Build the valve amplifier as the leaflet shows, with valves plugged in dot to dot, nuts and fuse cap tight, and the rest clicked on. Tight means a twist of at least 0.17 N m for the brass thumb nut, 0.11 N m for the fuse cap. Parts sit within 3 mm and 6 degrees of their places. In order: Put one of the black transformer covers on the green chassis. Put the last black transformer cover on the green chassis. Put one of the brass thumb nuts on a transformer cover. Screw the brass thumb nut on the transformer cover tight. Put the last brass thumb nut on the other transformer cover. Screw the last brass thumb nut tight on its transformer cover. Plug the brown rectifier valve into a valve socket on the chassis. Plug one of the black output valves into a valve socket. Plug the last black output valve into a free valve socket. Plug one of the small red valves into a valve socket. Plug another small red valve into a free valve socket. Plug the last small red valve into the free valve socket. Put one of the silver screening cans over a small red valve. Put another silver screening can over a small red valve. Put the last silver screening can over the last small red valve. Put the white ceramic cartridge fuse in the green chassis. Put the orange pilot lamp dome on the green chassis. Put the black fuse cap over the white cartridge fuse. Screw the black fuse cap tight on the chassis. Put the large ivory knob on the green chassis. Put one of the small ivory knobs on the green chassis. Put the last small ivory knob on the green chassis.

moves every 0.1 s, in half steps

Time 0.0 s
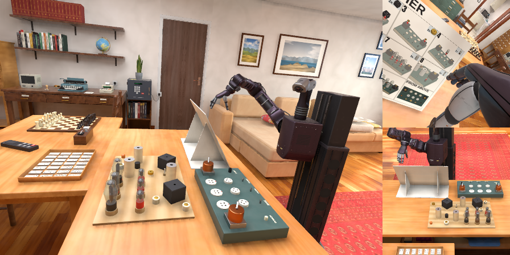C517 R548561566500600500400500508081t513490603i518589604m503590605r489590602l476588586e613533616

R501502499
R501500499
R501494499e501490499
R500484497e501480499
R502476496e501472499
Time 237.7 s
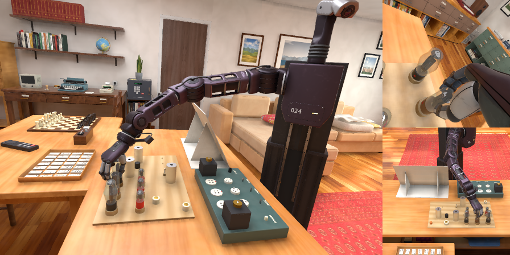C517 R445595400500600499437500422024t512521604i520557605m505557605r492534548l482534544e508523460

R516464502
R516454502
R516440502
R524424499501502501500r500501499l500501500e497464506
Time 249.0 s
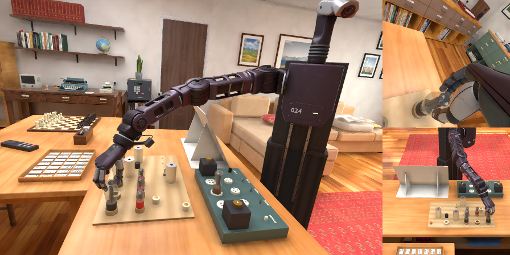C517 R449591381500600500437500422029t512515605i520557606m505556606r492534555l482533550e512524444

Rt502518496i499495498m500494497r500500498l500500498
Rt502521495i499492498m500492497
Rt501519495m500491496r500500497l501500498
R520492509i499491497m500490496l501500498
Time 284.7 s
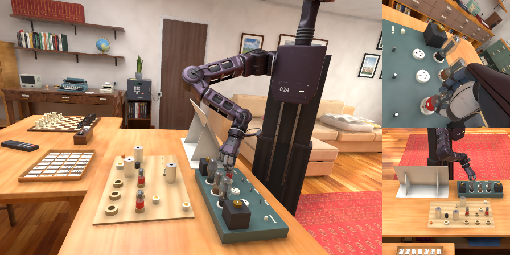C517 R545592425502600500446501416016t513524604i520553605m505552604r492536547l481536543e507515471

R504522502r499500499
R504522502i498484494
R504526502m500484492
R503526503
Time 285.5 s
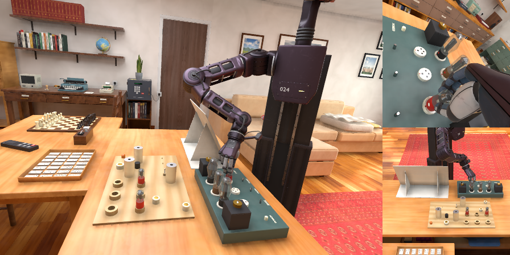C517 R545594425502600500445501416015t513524604i521552605m505552604r491536547l481536543e507516471

hold
R504506502
R504496502
R504496502
hold
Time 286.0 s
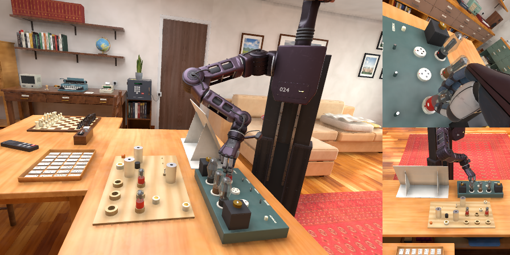C517 R545594425502600500446502416015t513524604i521552605m505552605r491536547l481536543e507516472

Rt503528488i497486494m500487494
Rt503530486i497485494m499486493
hold
Rt501516495i498492497m500492497
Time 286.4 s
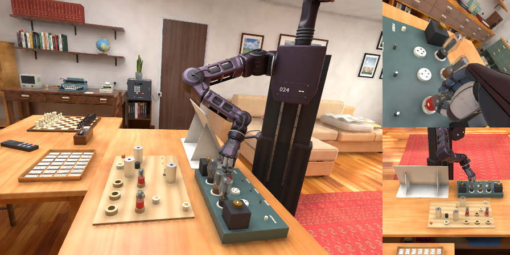C517 R545594425502600500446502416015t513525604i521552605m504552605r491536547l481536543e507516472

Rt500499500i500499500m502500500
R504500502t500497500i500502500m502502500
Rt500496500i500504500m501504500
Rt500492500i500510500m500509500r500500501l500500501
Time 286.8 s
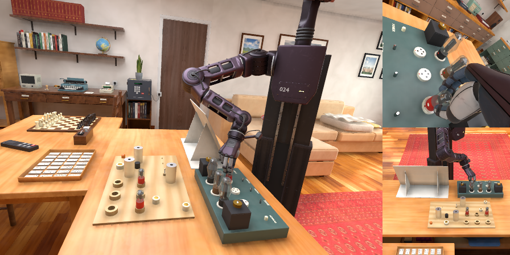C517 R546593425502600500446502416023t513521604i521556605m506556605r491536547l481536543e507516472

Rt500494500i500509500m500510500r501497503l501498504
Ri499505500m500506500r500498505l500499503
Rm500501500r500499503l501498504
Rr500500502l500500502
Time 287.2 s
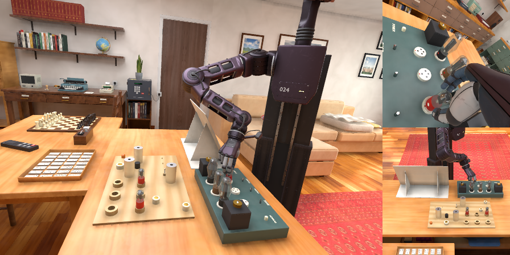C517 R545593425502600500446502416035t513516604i520563606m506563605r491534551l482533547e507516472

Rr500500502
Rl500500501
R504488502r500500502l500500501
R503464500501498501500r500500502
R497436494500492503500l501500501
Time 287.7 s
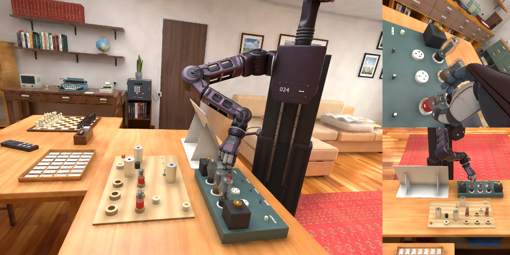C517 R545589425502600501446502416035t513515604i520563605m506563605r491533554l481534549e506514472

R486418485499482501500r500500502e472420540
R464422471500474500500e473420561
R438446454501470501500l500499501e478434570
R417470447501470501500
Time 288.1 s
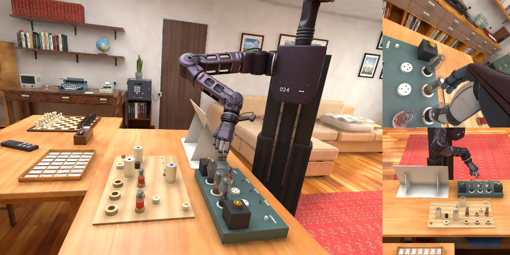C517 R538576420501600501460501408035t513515604i520563605m506563605r492533556l482533550e502502480

R405484446500470500500e492462549
R398492453500470500500e495474538
R396494463499470501500e498484524
R402494475499470501500e498482513
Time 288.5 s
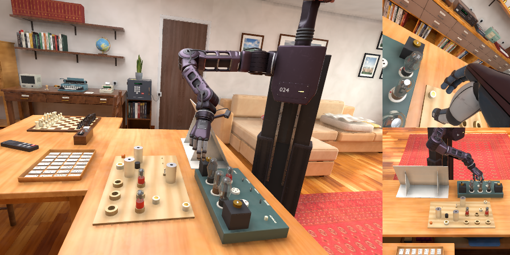C517 R517574410501600502480502402035t513515604i520563605m506563605r492533556l482533550e501496487

R411496488499472499500e499478499
R419496496500474500500e499482490
R419494502497478503500e500500494
R422492508497478503500e501524504
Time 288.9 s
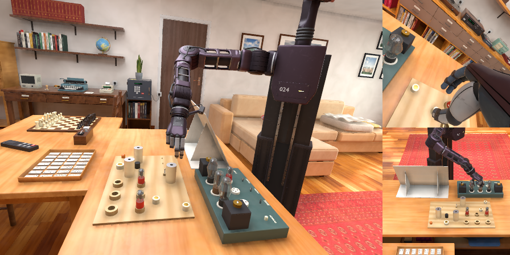C517 R497572408501600501498501400035t513515604i520563605m506563605r492533556l482533550e501493489

R420494518500478503500e501538501
R413494527500474503500e502544493
R410494536499472501500
R417498540499472501500
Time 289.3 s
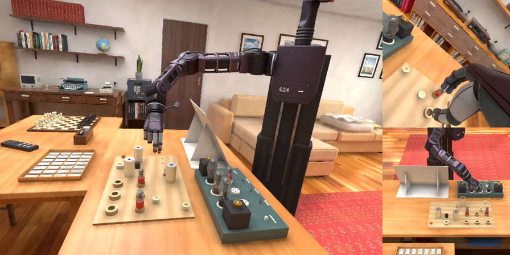C517 R475571413500600501516501401035t513515604i520563605m506563605r492533556l482533550e501499491

R431500540500474500500
R451504533500480500500
R470506526500488500500
R484508518
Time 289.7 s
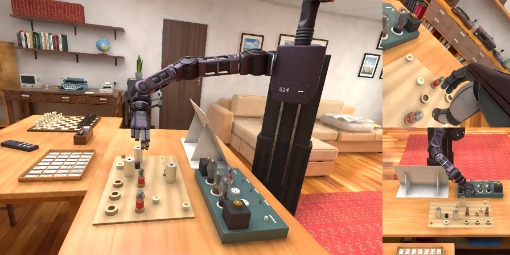C517 R464572419501600500528500404035t513515604i520563605m506563605r492533556l482533550e502504487

R492504515
R503500509500500503500
R508498506
hold
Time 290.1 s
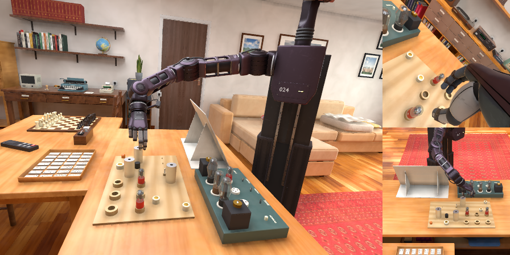C517 R463573420500600499528499404035t513515604i520563605m506563605r492533556l482533550e502505486

hold
hold
hold
R508496503
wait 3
R510500505
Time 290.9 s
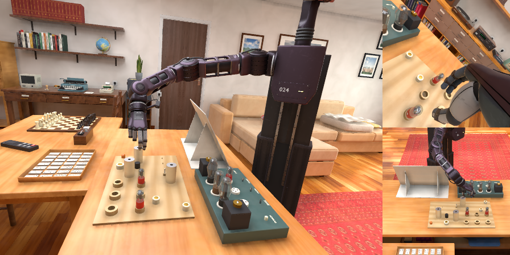C517 R462573420500600500528500404035t513515604i520563605m506563605r492533556l482533550e502505485

R510510505e507526463
R510528505e507542463
R510544505e507558463
R510552505e508568462
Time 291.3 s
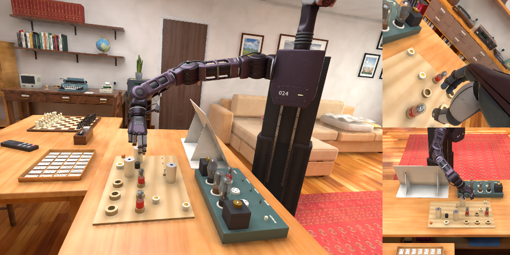C517 R462579420500600500528500404035t513515604i520563605m506563605r492533556l482533550e502510484

R511548503e508564462
R513540505e507558466
R513532505e504554469
R511524506e505548473
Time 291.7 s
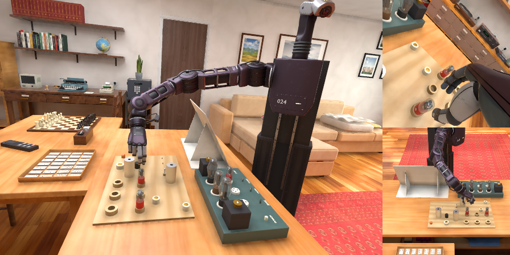C517 R462588420500600500528500404035t513515604i520563605m506563605r492533556l482533550e502519484

Re504532472
hold
hold
R511496503
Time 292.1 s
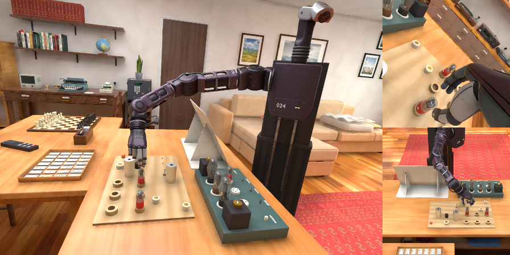C517 R462590420500600500528500404035t513515604i520563605m506563605r492533556l482533550e502521485

hold
hold
R510510505
R513524505
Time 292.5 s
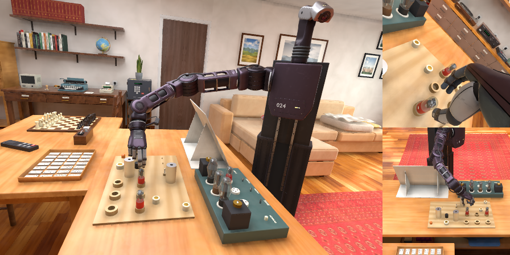C517 R462591420500600500528500404035t513515604i520563605m506563605r492533556l482533550e502522484

R514540503
R513546505t500503501i500496500m500497500
R514538506t500504501i500495500m500495500
R515522508t500504500i500494500m500495500
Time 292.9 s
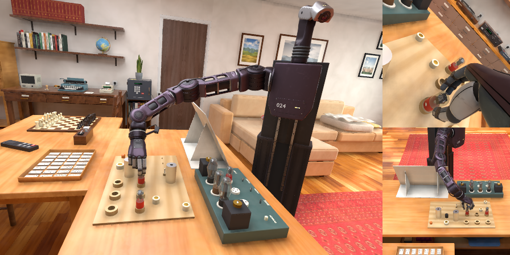C517 R463600420500600500528500404029t513518605i520559606m506559605r492533556l482533550e504528480

R517508506t500505500i500494500m500495500
Rt500505500i500494500m500495500
R513496505t500505500i500494500m500495500
Rt500505500i500494500m500495500
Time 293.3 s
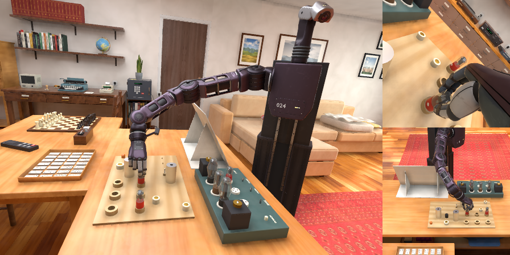C517 R462601420500600500528500404019t513522605i520553606m506554606r492533556l482533550e504529480

Rt500504499i500498499m500499499
Rt501511497i499496498m499497498r500501498l500500498
Rt501518494i499493497m499494497r500500497l501500498
Rt502518494i498491497m500492497
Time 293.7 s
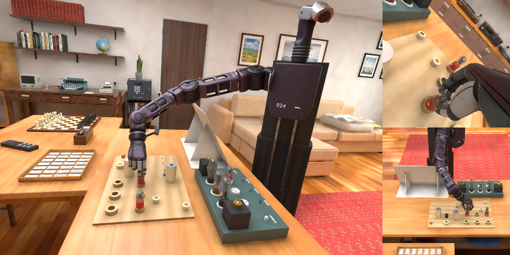C517 R462601420500600500528500404016t513524604i520553605m505554605r492534554l482533548e504529480

Ri498490497m500491497r500500498l501501498
Ri498489497r500500498l501500498
Rr500500498l500500498
Rr500500498l500500498
hold
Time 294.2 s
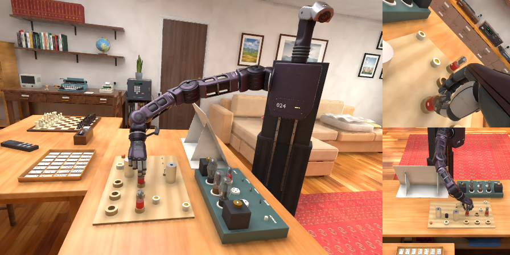C517 R462601420500600500528500404016t513524604i520552606m505553605r492533551l482533546e504529480

R515494508t501518494i499490496r500500498l500500498
hold
R514494506
Ri498491497r500501498l500501499
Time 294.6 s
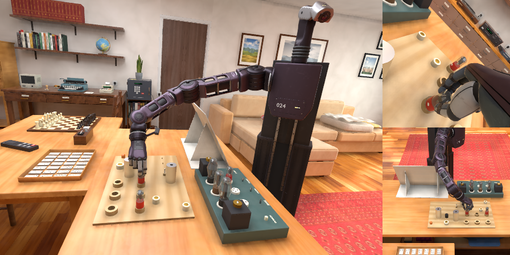C517 R463601420500600500528500404016t512524604i521551605m505553605r492533549l482533544e504529480

hold
hold
R514486506
R514478506
